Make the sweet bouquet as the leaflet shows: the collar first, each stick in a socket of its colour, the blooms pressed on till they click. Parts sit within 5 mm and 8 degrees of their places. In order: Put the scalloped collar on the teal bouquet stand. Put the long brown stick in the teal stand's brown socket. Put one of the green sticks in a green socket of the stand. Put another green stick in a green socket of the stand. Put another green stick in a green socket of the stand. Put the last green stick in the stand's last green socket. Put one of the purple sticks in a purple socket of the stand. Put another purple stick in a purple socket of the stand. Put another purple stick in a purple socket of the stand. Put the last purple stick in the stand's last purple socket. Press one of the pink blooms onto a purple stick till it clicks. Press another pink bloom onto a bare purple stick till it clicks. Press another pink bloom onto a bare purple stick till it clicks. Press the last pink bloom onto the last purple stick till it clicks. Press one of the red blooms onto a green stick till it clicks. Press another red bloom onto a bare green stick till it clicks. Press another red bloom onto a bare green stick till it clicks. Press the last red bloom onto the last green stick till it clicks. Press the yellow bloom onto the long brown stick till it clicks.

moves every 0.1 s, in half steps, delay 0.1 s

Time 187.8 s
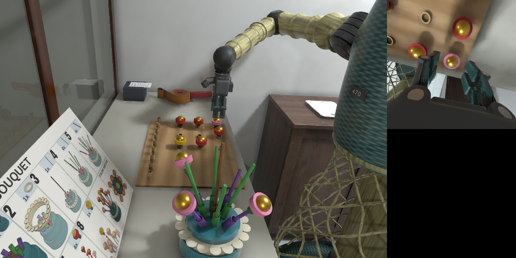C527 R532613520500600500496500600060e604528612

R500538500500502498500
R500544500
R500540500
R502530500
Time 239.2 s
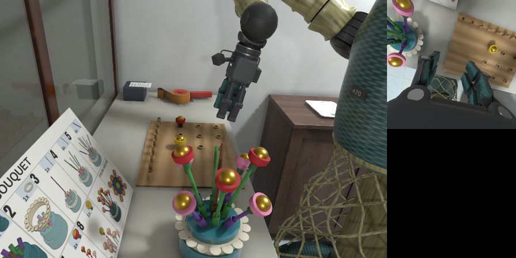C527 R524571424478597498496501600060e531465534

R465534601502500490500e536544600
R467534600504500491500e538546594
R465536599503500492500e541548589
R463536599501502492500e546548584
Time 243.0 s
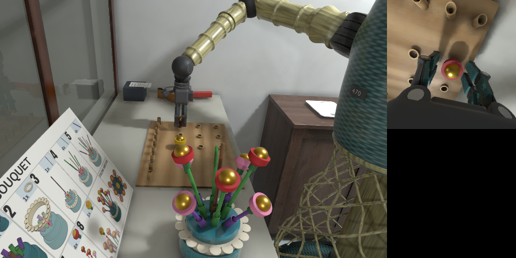C527 R492625518501600500496500600060e564509594

R502498498500500500470
hold
R500500498
hold
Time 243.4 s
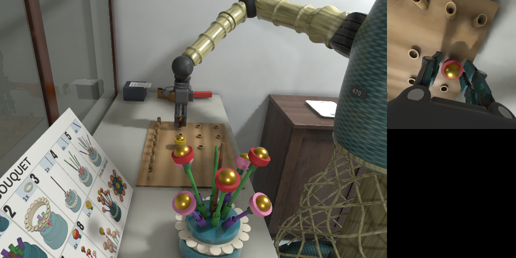C527 R492625518501600499496501600041e565509594

R500496498
R500480498
R501460496
R503442482
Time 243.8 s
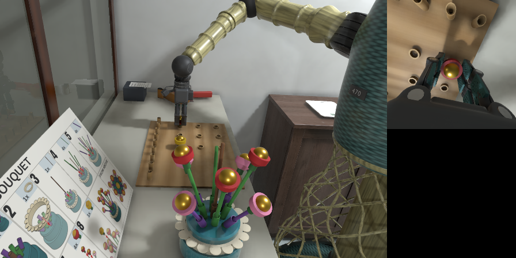C527 R492624518501600500496500600040e565508594

R507430465e506482501
R509426439498500500500e492478490
R513430421496500499500e479470480
R514434411496500499500e471464472
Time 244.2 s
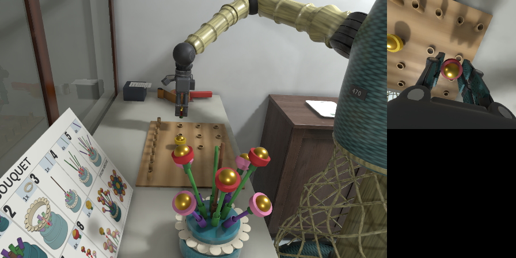C527 R493612513500600499496501600040e566505594

R517440406494500499500e465468467
R515442405492500499500
R516446403490500498500
R516448401490500500500
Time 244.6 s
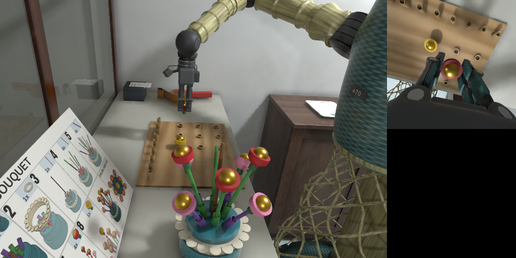C527 R496598494500600496496504600040e559497587

R518450400490500500500e464472461
R516450399488500500500e465476459
R516452399488500498500e464472455
R517454399488500498500e464472453
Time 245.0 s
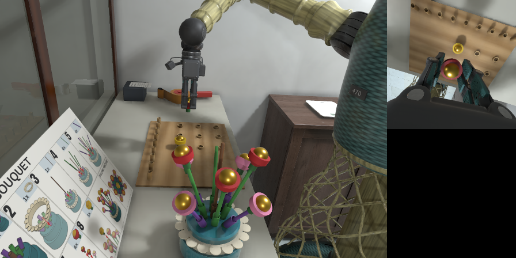C527 R500585470500599489497511599040e551489578

R517456397488500500500e464472451
R519456396488498500500e465472449
R519458398488498500500e464474442
R517460397488500500500e464474441
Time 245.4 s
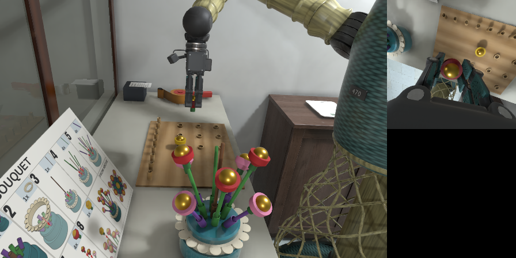C527 R504575448501598481496519598040e543482567

R517460395488500500500e465474437
R517462395490500500500e466474433
R517462395490500500500e466476429
R518464393490500498500e467476425
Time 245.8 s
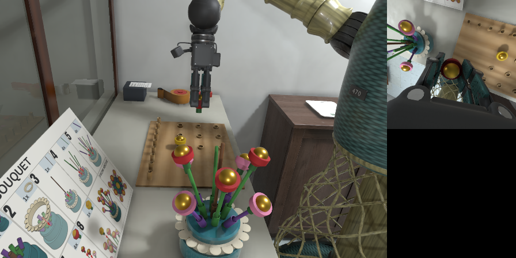C527 R508567426501597474496526597040e535476552

R518466393492500499500e468476421
R518470393494500501500e471476415
R515472395494500501500e473478414
R515482409e478484423
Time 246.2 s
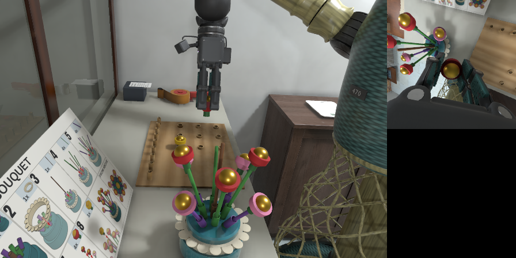C527 R512559404501595470496530595040e529470535

R511494427e482490434
R506510454e486500457
R500518476
R500518490
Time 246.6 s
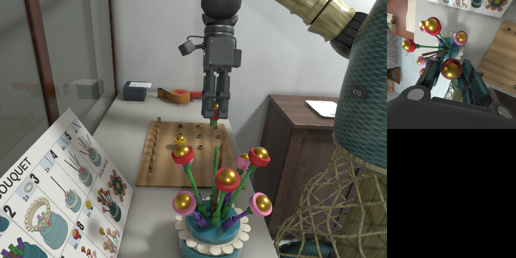C527 R514558388501595469496531595040e525468520

R501512496
R500506498
hold
hold
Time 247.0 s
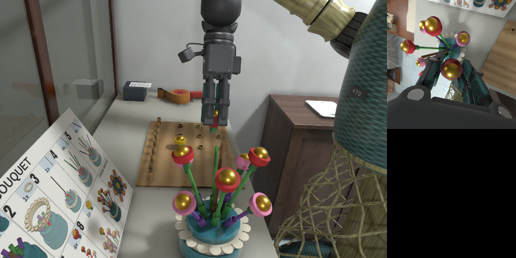C527 R514561387501595468496532595040e523468519

hold
hold
hold
R502500500
hold
hold
R500500500
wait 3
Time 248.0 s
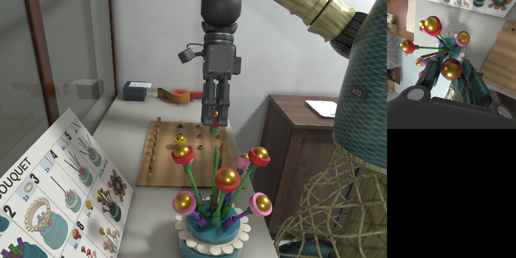C527 R514561387501595468496532595040e524468519

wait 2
R508510499
R514520499
R513524494
R510522492e492510490
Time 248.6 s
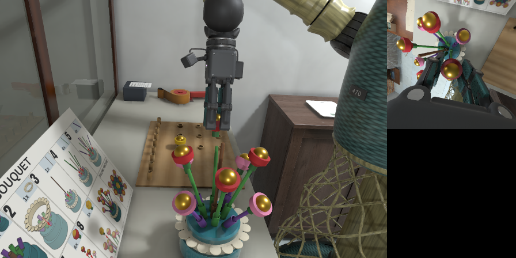C527 R516564387501595468496532595040e523468518

R505520493
R501516496
R501512496
R501508496
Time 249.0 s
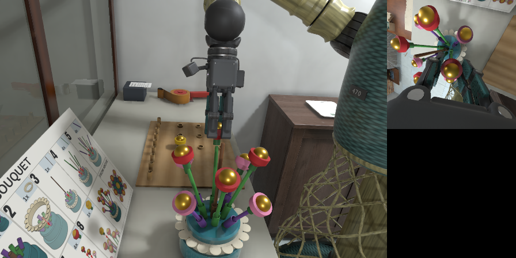C527 R517568386501595468496532595040e522470516

R501508496
R500508498
hold
hold
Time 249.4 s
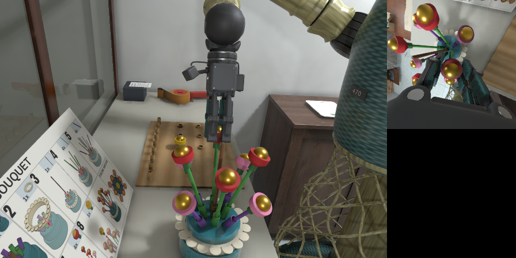C527 R517570385501595468496532595040e521471515

hold
R501508496
R501518494
R499520492
R501518492
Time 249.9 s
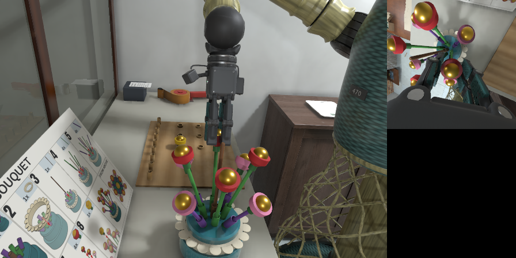C527 R517571384501595468496532595040e521471514

R501522492e492514488
R499524492
hold
R499522494
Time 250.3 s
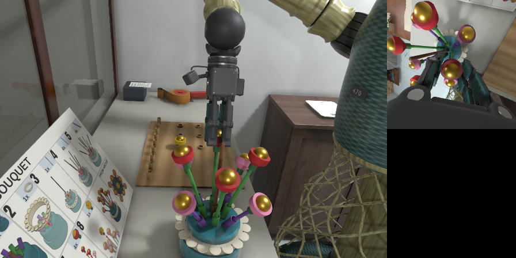C527 R517572384501595468496532595041e520472513

hold
hold
R501512496
R500504498500500498520
R500502498
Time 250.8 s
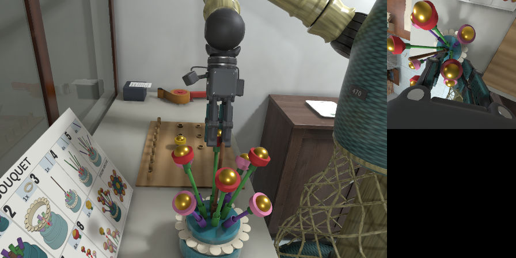C527 R517572384501595468496532595040e520472513

hold
hold
R500494500
R499480506
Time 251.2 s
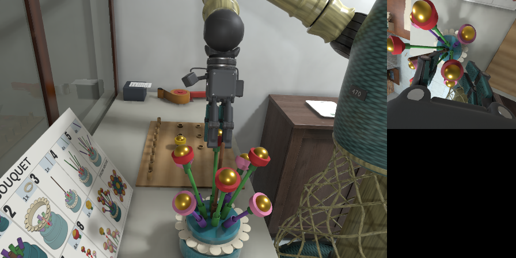C527 R517572384502595468496532595060e520472513

R500464512
R501454516e514486525
R500454520e515488531
R494472533502500500500e513496539
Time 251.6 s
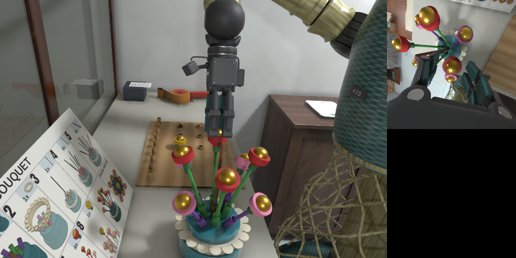C527 R517566386502595468497532595060e523469517

R489494551
R480518574504500501500
R475532591506500501500e517522572
R476542597508500499500e516530570
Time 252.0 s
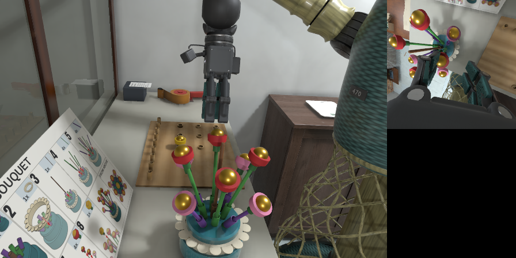C527 R515563395501595469496531595060e526469528

R474546595510500500500e517526564
R475548593514500501500e517520554
R477550593516500501500e516518548
R475552593516500501500e516518544
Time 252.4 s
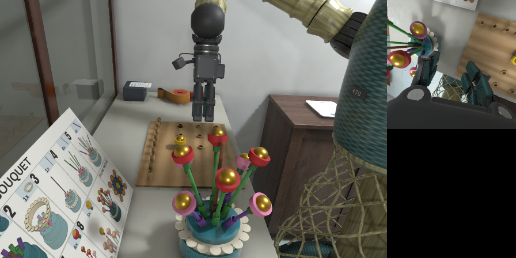C527 R509572415501597474496526597060e530475542

R474554595516500501500e515518539
R475556593516500501500e514518535
R475556591516500501500e513518531
R475558589516500501500e513520531
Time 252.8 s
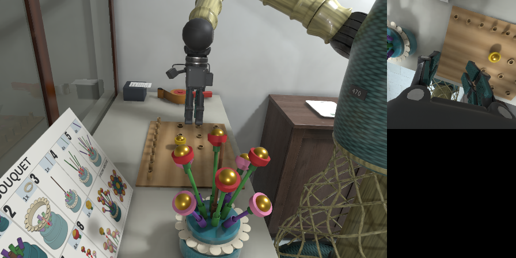C527 R504583436501599485496515599060e533480552

R476558587514500501500e513522531
R476560587514500501500e511524530
R476562585512502502500e512526533
R478562577508500501500e511528528
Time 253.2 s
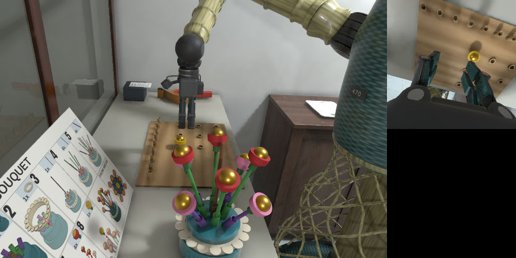C527 R498598458501600496496504600060e536485560

R482558566506500501500e509528526
R488546543
R494534519
R499522506
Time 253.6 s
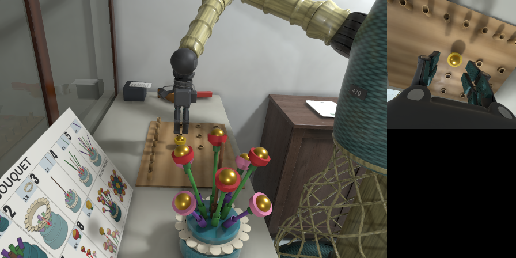C527 R494610472501600500496500600060e538491565

R500512500
hold
hold
R500500498
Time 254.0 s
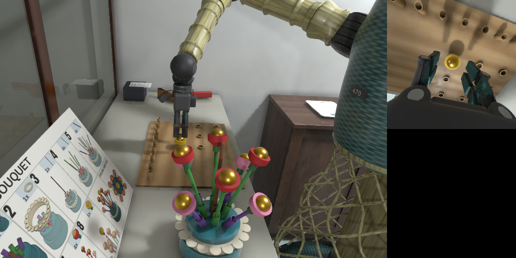C527 R494614473500600500496500600060e538492565

hold
hold
hold
R502510502
R502524502
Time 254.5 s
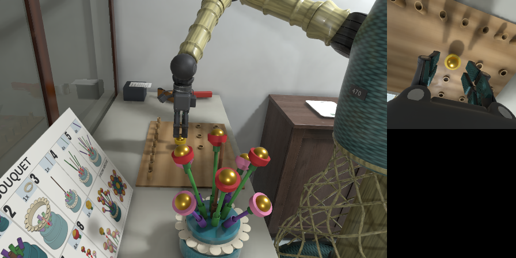C527 R494614473500600500496500600060e537492565

R502538502e491522496
R502546502e489528496
R502542502
R500530500
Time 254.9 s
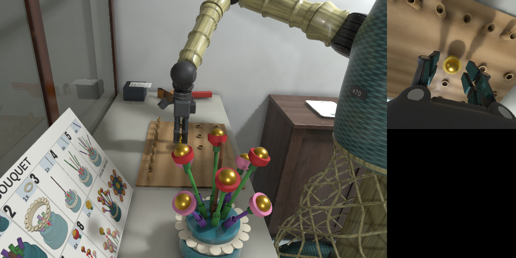C527 R494621473500600500496500600060e536496564

R500514498
hold
hold
R500500500500500500470
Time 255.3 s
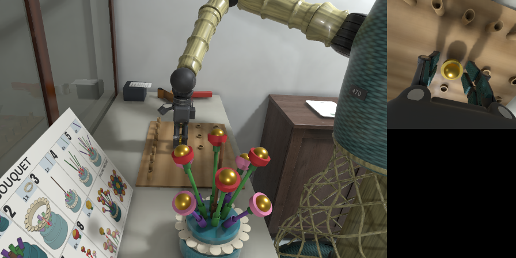C527 R494625474500600500496500600060e534498563

R500500500
hold
hold
R500496498
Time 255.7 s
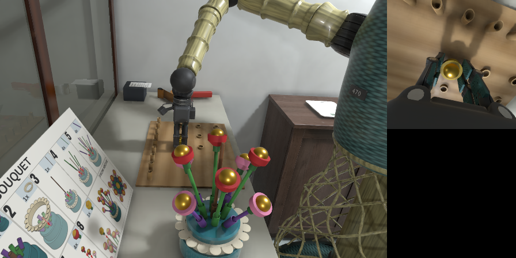C527 R494625474500600500496500600040e534498563

R500478498
R501458496
R503436482e511472504
R507420465e507466495
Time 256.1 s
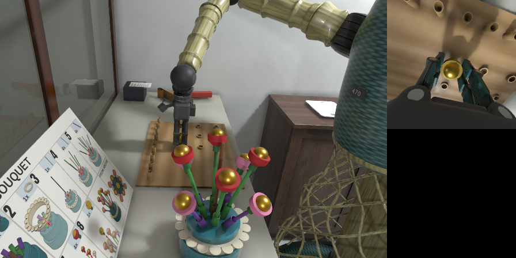C527 R494621473500600500496500600040e536496564

R510416445e498460479
R513418427
R515422419
R516424415e481456448
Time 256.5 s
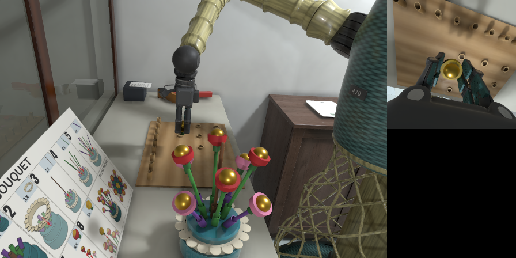C527 R496606465500600500496500600040e535487559

R518428414e482462446
R518430412e482460442
R516432411e483460438
R517434410e483460436
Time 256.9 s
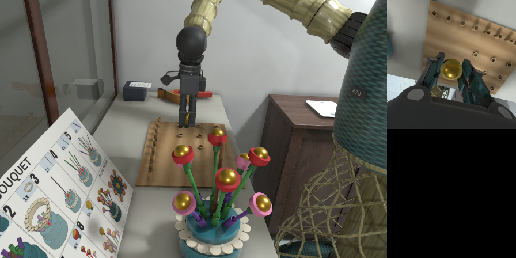C527 R500588444500600501496499600040e531477547

R517436408e484464432
R517436410e488462431
R519438408e491464429
R519438408e491466427
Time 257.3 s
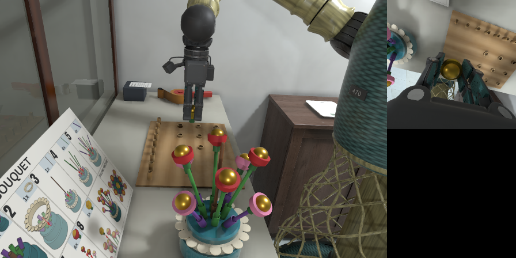C527 R503575427500600501496499600040e528468532

R517440406e493466428
R517440406e494470422
R519442406e496472422
R520442404e500472423
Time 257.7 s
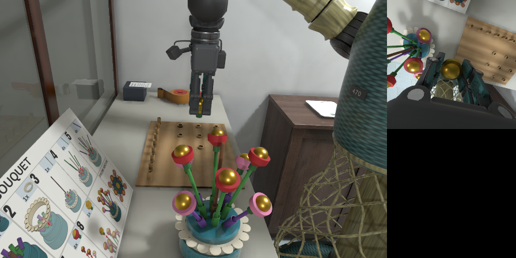C527 R507560404500600501496499600040e526461515

R518446404e500476421
R518448404e503480419
R520448402e505480418
R520454404e507484418
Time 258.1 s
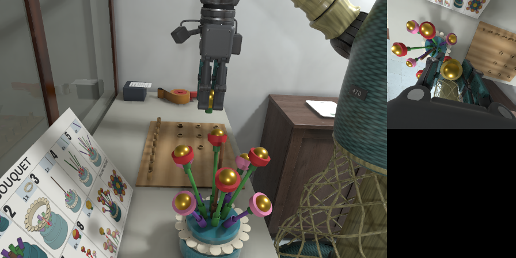C527 R511548383500600501496499600040e527456497

R517466418e507488428
R514484437e504496446
R507504465
R502518488498500500500
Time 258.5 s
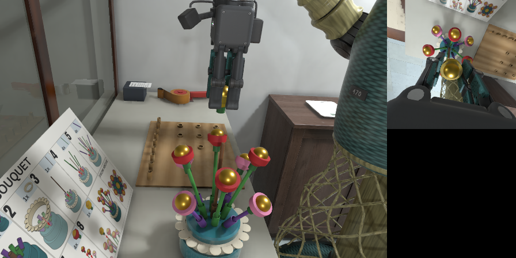C527 R515540365500600501496499600040e528453481

R498518498
R500514500
hold
R500502500
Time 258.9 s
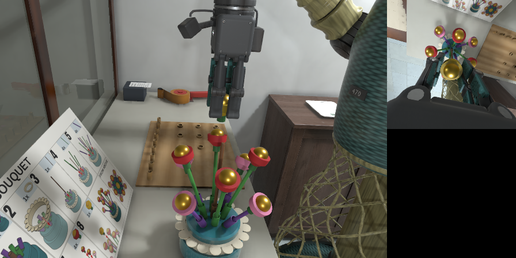C527 R515544364500600500496500600040e527454479

hold
hold
hold
hold
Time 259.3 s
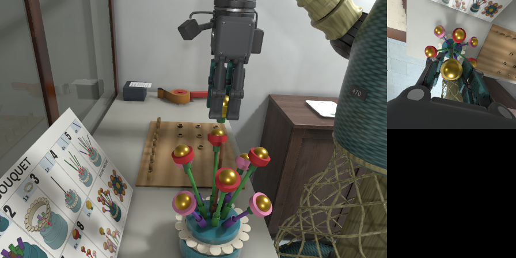C527 R515544364500600500496500600040e527454479

hold
R504512501
R508524503
R511530506e493510503
R513530506e493510503
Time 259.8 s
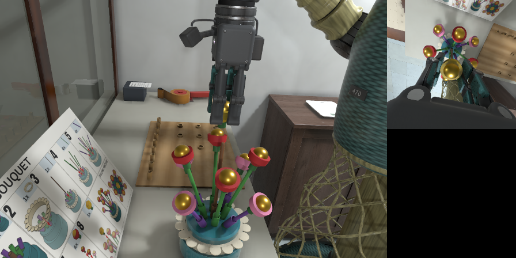C527 R516547364500600500496500600040e527455478

R509530504e494510501
R506528503e494510497
R502524500e494510497
R500516500e496506497
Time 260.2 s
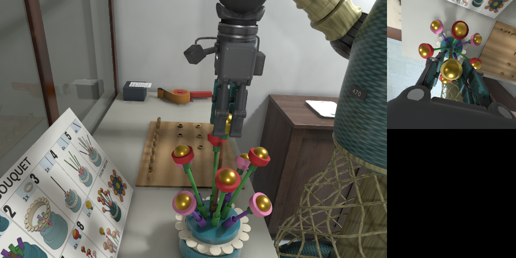C527 R518554365500600500496500600040e525457478

R500510500e496504497
R502508500e498504500
R502510500e498504498
R500508500e498504498
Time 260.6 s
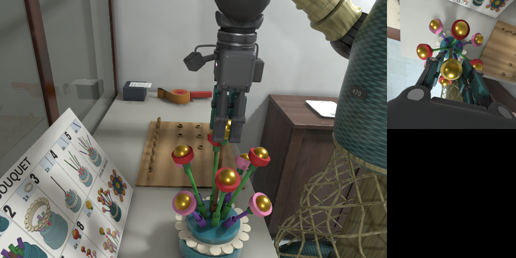C527 R518557365500600500496500600040e525458478

Re498502500
hold
hold
hold
R500510498
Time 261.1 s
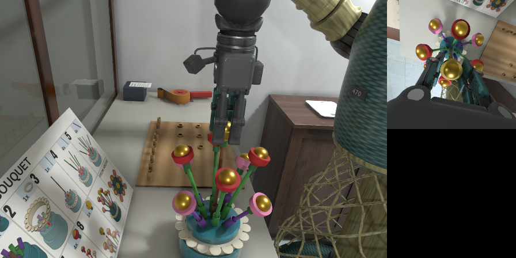C527 R518557365500600500496500600040e524459478

R500518498
R500520500
R502520500
R500524500
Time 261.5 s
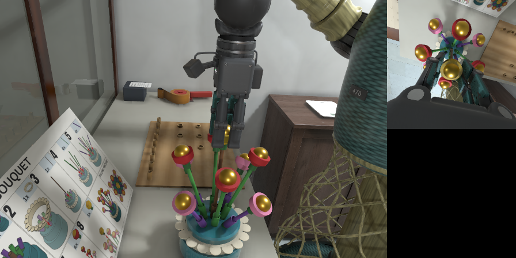C527 R518559365500600500496500600040e524459477

R498526500
hold
hold
hold
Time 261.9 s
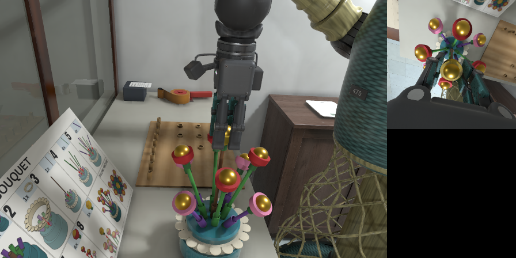C527 R518560365500600500496500600040e524459477

R500512502e496508501
R500504502502500500520e497504504
R500502502
R500500500500500500500
hold
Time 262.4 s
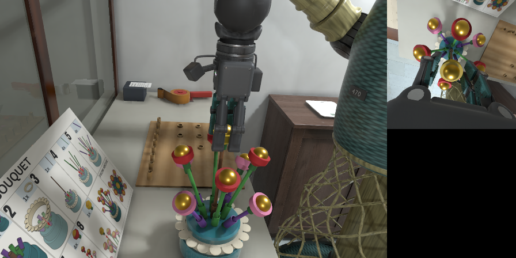C527 R518561365500600500496500600060e524460477

R500494500
R500480500
R500460500
R502436500e514476513
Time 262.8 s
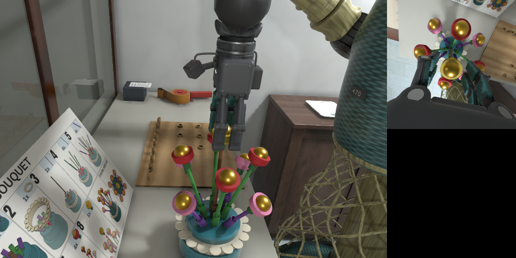C527 R518559365500600500496500600060e524459477

R501426504500500500530e515476519
R498442524e512478533
R500464547e511482551
R508482577e511484575
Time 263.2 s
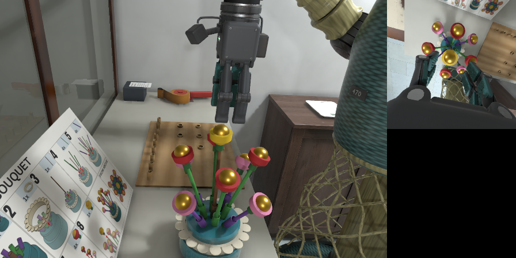C527 R518545367500600500496500600074e527454482

R520492599e513486594
R527496607e518490601
R529498605e520494601
R531502599e523496596
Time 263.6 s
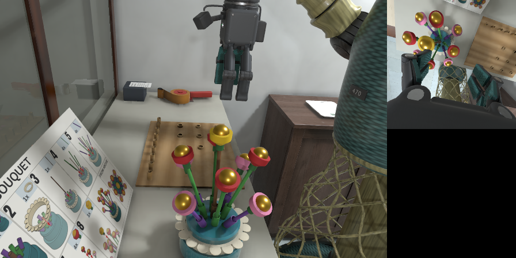C527 R521542387499600499496501600090e531450501

R528502589e523498586
R524502568e519500564
R516500544e513500541
R510500524e508500522
